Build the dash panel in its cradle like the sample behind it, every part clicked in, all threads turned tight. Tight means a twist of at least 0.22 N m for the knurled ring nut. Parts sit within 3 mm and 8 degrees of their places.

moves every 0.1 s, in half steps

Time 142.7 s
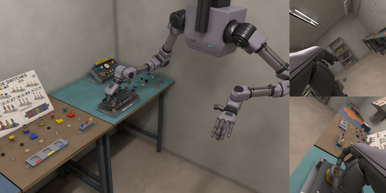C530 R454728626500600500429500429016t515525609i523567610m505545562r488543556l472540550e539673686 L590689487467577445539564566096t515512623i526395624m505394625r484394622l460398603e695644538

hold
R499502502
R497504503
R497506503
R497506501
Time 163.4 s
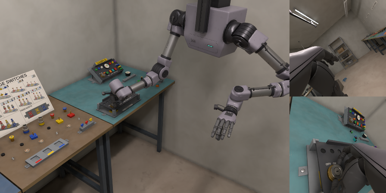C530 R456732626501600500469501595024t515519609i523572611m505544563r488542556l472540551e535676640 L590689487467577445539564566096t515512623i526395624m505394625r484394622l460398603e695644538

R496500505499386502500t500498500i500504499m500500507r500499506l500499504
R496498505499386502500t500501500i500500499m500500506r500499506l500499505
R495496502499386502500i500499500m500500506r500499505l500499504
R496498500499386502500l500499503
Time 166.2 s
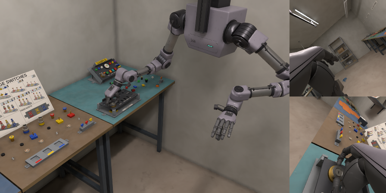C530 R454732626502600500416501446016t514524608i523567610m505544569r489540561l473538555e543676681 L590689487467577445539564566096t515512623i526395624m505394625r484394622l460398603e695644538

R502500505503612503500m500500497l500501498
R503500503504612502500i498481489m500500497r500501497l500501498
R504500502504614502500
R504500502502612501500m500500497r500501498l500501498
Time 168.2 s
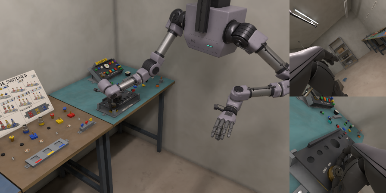C530 R456732626501600500543500590016t515524609i523567610m505545563r488542556l472540551e518666632 L589689487467577445539564566096t515512623i526395624m505394625r484394622l460398603e695644538

R503500499500488500500t499499500i500501500
R502500501499452502500t500498500i500501500
R501502503499412502500t500497500i500503500
R501502503500390500500t501493500i501508499m500499503r500499503l500499502
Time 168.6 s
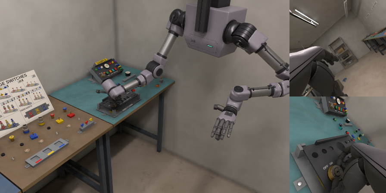C530 R456732626500600500510500600020t514521609i523570611m505545563r488542556l472540551e526671635 L590689487467577445539564566096t515512623i526395624m505394625r484394622l460398603e695644538

R498500504500388500500t501496500i501507499m500499506r500499505l500499504
R496498505499386502500i500504499m500500507r500499505l500499504
R496500505499386502500m500500506r500499506l500499505
R497500503499386502500i500499500m500500506r500499505l500499504
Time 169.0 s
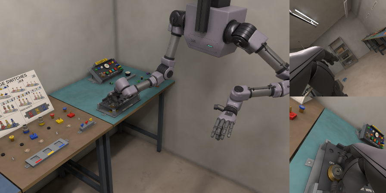C530 R455732626502600500434501575027t515517609i524576610m505544570r489541562l473539555e543679647 L590689487467577445539564566096t515512623i526395624m505394625r484394622l460398603e695644538

R495498502499384502500l500499504
R495498502499386502500
R496498500497388503500r500500501
R495496498497386501500
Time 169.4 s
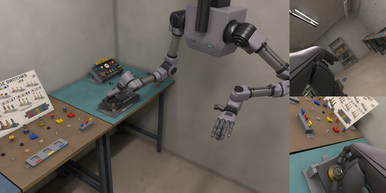C530 R455732626502600501401501511027t515517609i523575610m505544574r489540565l473538559e549680667 L590689487467577445539564566096t515512623i526395624m505394625r484394622l460398603e695644538

R494496499497388501500
R495496498497384501500
R497496497497386501500
R498496495496386500500
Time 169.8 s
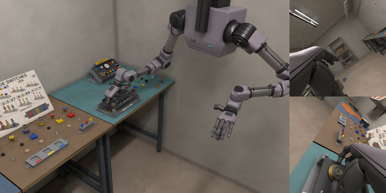C530 R454732626501600502425502434027t515517609i523575610m505544574r489540566l473538559e539674684 L590689487467577445539564566096t515512623i526395624m505394625r484394622l460398603e695644538

R496496494496386498500
R497496497498386499500
R498496495496388498500
R500496496496388498500
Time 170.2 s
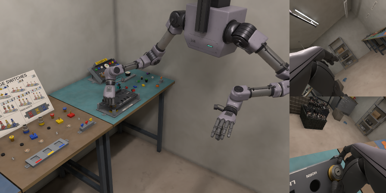C530 R454732625500600501508501400027t515517609i523575610m505544574r489540566l473538559e521667681 L590689487467577445539564566096t515512623i526395624m505394625r484394622l460398603e695644538

R500494496496394498500t500503500i500498500
R502496496498434499500t500506500i499495500
hold
Ri499495500
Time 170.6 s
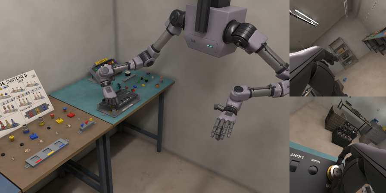C530 R454732625500600500555500417020t515522609i523571610m505544574r489540566l473538559e512665668 L590689487467577445539564566096t515512623i526395624m505394625r484394622l460398603e695644538

R500500500501510498500t500498500i499495500
R498500499501546498500i499495500
R497502503502584501500i499495500
R499502506502600501500t500501499i500499499
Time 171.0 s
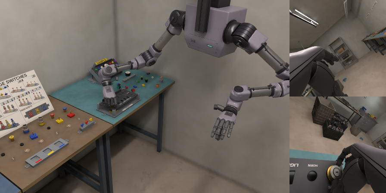C530 R454732625501600501526501403020t515520609i523566610m505544574r489540566l473538559e517666676 L590689487467577445539564566096t515512623i526395624m505394625r484394622l460398603e695644538

R500500504499606502500t501512497i499490495m500500499r500500499l500500499
R498500504498608504500t502523492i498481489m500500497r500500497l500500497
R500500504499608502500t504529488i498475483
R500500504499606502500m500500497r500500497
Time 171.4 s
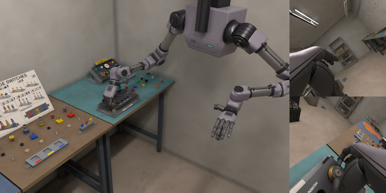C530 R454732626501600501450501413015t513524608i523565609m505544571r489540563l473538557e533671686 L590689487467577445539564566096t515512623i526395624m505394625r484394622l460398603e695644538

R500500504501606503500t506528487i498473482m500500497r500500497l500500498
R503500503501608503500m500500497l500500498
R503500503501606503500m500500497r500500497l500500498
R503500503503606503500i498472481m500500497l500501498
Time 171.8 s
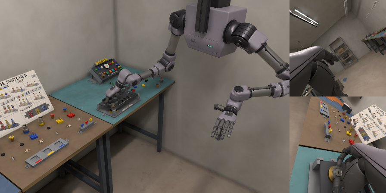C530 R454732626501600499407501464015t513525609i523566610m505544568r489540561l473538555e547678675 L590689487467577445539564566096t515512623i526395624m505394625r484394622l460398603e695644538

R503500503504606502500m500500497r500501497l500501498
R504500502502606501500
R504500502502608501500i498472480m500500497r500501498l500501498
R506500501503608499500t506524488i498474482r500501498
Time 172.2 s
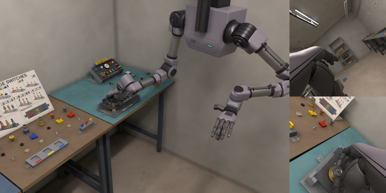C530 R455732626500600499413501549014t513525609i523566610m505544565r488541557l473539552e548680655 L590689487467577445539564566096t515512623i526395624m505394625r484394622l460398603e695644538

R506500501503608499500i498474483m500501498l500501498
R506500501503606499500i498474482r500501499
R507500499503606499500t507527486i498472480
R507500499501606498500
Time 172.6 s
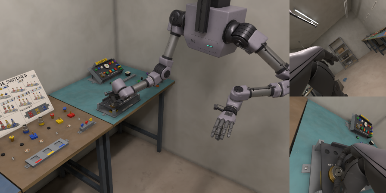C530 R455732626500600500473500596015t511526609i523566610m505545563r488543556l472540551e534675639 L589689487467577445539564566096t515512623i526395624m505394625r484394622l460398603e695644538

R507500499501600498500
R510500498501564498500t512526486
R510500498501526498500
hold
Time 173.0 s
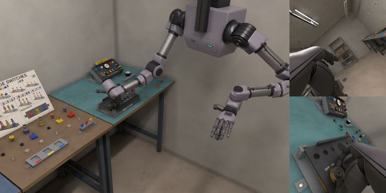C530 R455731626499600500519500598014t506526609i523566610m505545563r488543556l472540550e523669634 L589689487467577445539564566096t515512623i526395624m505394625r484394622l460398603e695644538

Rt516527485
Rt512521490i498478486
Rt505507497i499491496
Rt500499500i500501500
R510504498
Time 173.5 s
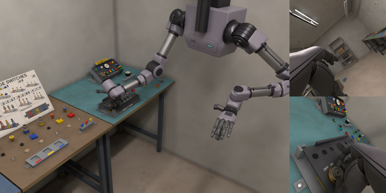C530 R455731626500600501520499598015t507526609i523567611m505545563r488543556l472540550e523669633 L590689487467577445539564566096t515512623i526395624m505394625r484394622l460398603e695644538

Rt499499500
R503504499498502499500t499498500i500501500
Rt499496500i500503500
R498500499t503494500i501507499m500499503r500499503l500499503
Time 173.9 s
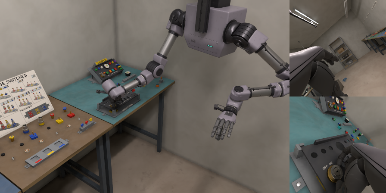C530 R456732626500600500521500598019t506523609i523570611m505545563r488543556l472540551e524669634 L590689487467577445539564566096t515512623i526395624m505394625r484394622l460398603e695644538

Rt506494500i501508499m500499506r500499505l500499504
Rt507496500i500505499r500499505l500499504
R500500500t506498500i500501500m500500506r500499506l500499505
Rm500500506r500499505l500499504
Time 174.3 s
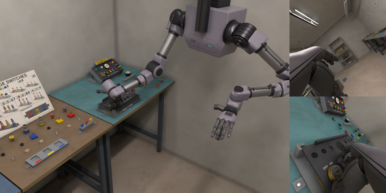C530 R456732626500600500521500598027t514518609i524576610m505544570r489541563l473538556e523669633 L590689487467577445539564566096t515512623i526395624m505394625r484394622l460398603e695644538

Rt502500500r500499504l500499504
Rm500500503
hold
Rt501500500
hold
R500498500
R500492500
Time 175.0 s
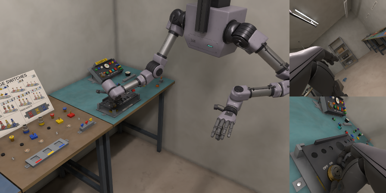C530 R456732626500600500521500598027t515517609i523575610m505544574r489540565l473538559e523669633 L590689487467577445539564566096t515512623i526395624m505394625r484394622l460398603e695644538

R500484500
R500466500
R500452500
R500464500
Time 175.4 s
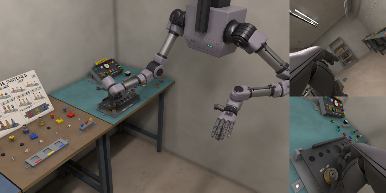C530 R456725626500600500521500598027t516517609i523575610m505544574r489540566l473538559e524670634 L590689487467577445539564566096t515512623i526395624m505394625r484394622l460398603e695644538

R500488500
hold
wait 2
Rt500499503i500503505
Rt500492511i501512513
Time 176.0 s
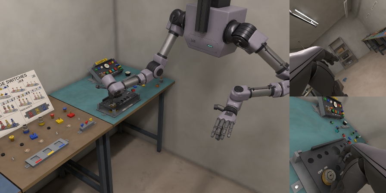C530 R456723626500600500521500598027t516517609i524576611m505544574r489540566l473538559e524670635 L590689487467577445539564566096t515512623i526395624m505394625r484394622l460398603e695644538

Rt500480515i502523515
Rt500474510i502521509
Ri501515501
hold
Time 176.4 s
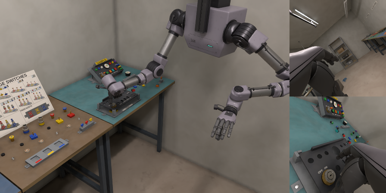C530 R456723626500600500521500598065t515492624i526602626m505544574r489540566l473538559e524670635 L590689487467577445539564566096t515512623i526395624m505394625r484394622l460398603e695644538

Rt500496499
hold
Rt500498500
hold
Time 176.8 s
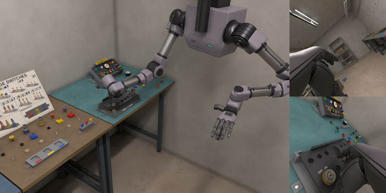C530 R456723626500600500521500598071t515488623i526605625m505544574r489540566l473538559e524670635 L590689487467577445539564566096t515512623i526395624m505394625r484394622l460398603e695644538

hold
R485490504495492511500t500507502i500499501
R473482512492484523500t500511502i500495501
R476484524493476525500t500511501i499492501
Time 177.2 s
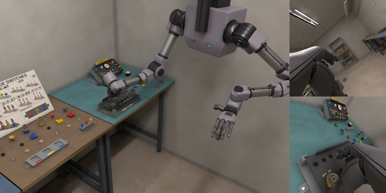C530 R452721627490599496513506599060t515496625i525599626m505544574r489540566l473538559e526672637 L590689487467577445539564566096t515512623i526395624m505394625r484394622l460398603e695644538

R484488530494472523500t500509500i499491500
R493492539498472523500t500508500i500495499
R500492548503472521500t500510500i500497498
R504492559509468519500t500511500i500496499
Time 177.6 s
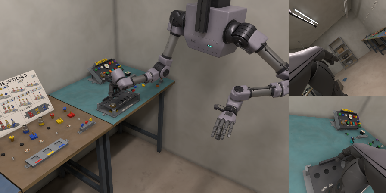C530 R450719636476597492490506599045t515507625i525591626m505544574r489540566l473538559e536677650 L590689487467577445539564566096t515512623i526395624m505394625r484394622l460398603e695644538

R507494562512468517500t499510500i499493500
R510496569516470514500t500510500i499491500
R512496569519472511500t500509500i499490500
R512496569521472507500t500507500i499489500
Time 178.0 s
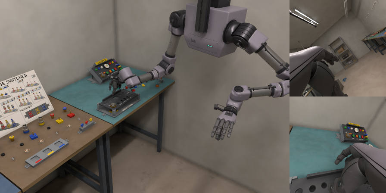C530 R452718651468595497468492594028t515519625i523580626m505544574r489540566l473538559e545679667 L590689487467577445539564566096t515512623i526395624m505394625r484394622l460398603e695644538

R513498568523472504500t500501500i499489500
R515500564525472503500t500501500i500495500
R514500561526472501500t500499499i500498499
R514502557525472498500t500510498i499490498m500500499r500500499l500500499
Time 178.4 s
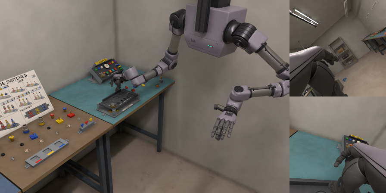C530 R455717665467594508449475582022t515520624i523572625m505544574r489540565l473538559e552677683 L590689487467577445539564566096t515512623i526395624m505394625r484394622l460398603e695644538

R512500556525472498500t500501500i500498500m500500501r500500501l500500501
R513500552525474498500t500506499i499495499m500500499r500500501l500500499
R514500551526474496500t500497501i500504501m500500501l500500501
R513502548527476495500
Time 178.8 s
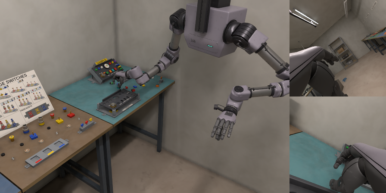C530 R457717677466592519433462564016t515524624i522568625m505544574r489540566l473538559e556671697 L590689487467577445539564566096t515512623i526395624m505394625r484394622l460398603e695644538

R511502547527476495500
R512504545526474492500
R513506543526474492500
R511506543526476492500
